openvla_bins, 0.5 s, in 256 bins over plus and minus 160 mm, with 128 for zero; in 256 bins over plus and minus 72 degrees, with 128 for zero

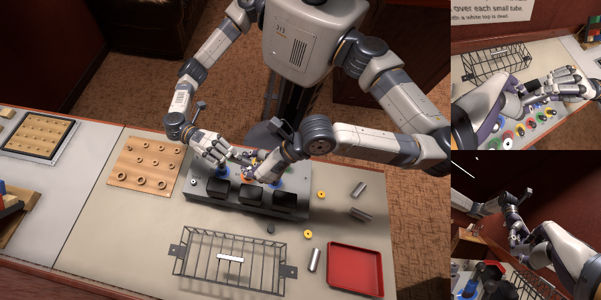R 30 21 673, 80 58 16, 23 -6 -97, 11, tips 15 28 124, 15 65 125, 7 44 71, -10 41 63, -21 39 57. L 61 37 674, -48 -12 87, 36 -93 7, 12, tips 16 -27 124, 16 -64 125, 7 -46 63, -10 -42 56, -22 -42 51. Base. Camera 854, -4 -47 -88

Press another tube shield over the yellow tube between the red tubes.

128 128 128 128 128 128 0 129 129 128 129 127 128 128 128 124 128 129 124 128 128 125 128 128 128 128 128 128 61 127 144 131 126 112 131 128 129 130 128 129 130 128 128 128 128 128 128
